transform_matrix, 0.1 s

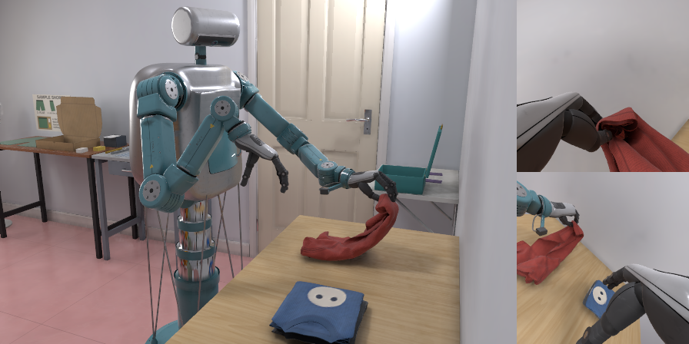R 394 -262 270, 0 0 -100, 100 0 0, 96, tips 15 -12 123, 21 106 124, 4 106 125. L 683 -6 188, 74 -20 -64, -62 16 -77, 0, tips 15 -43 123, 16 -59 125, 4 -56 124. Base. Camera 854 -1299 580, -40 88 -24, 91 42 0
right matrix: 0.000 1.000 0.002 0.394 1.000 0.000 0.000 -0.262 0.000 0.002 -1.000 0.270; gripper: 0.096; thumb: 0.015 -0.012 0.123; index: 0.021 0.106 0.124; middle: 0.004 0.106 0.125
left matrix: -0.260 -0.619 0.741 0.683 -0.966 0.164 -0.202 -0.006 0.003 -0.768 -0.640 0.188; gripper: 0.000; thumb: 0.015 -0.043 0.123; index: 0.016 -0.059 0.125; middle: 0.004 -0.056 0.124
base: 0.000 0.000 0.000

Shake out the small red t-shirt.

right matrix: 0.000 1.000 0.000 0.395 1.000 0.000 0.000 -0.262 0.000 0.000 -1.000 0.270
left matrix: -0.260 -0.619 0.741 0.684 -0.966 0.164 -0.202 -0.006 0.004 -0.768 -0.640 0.188; thumb: 0.019 -0.066 0.111; index: 0.019 -0.038 0.117; middle: 0.005 -0.049 0.120
base: 0.040 0.000 0.000
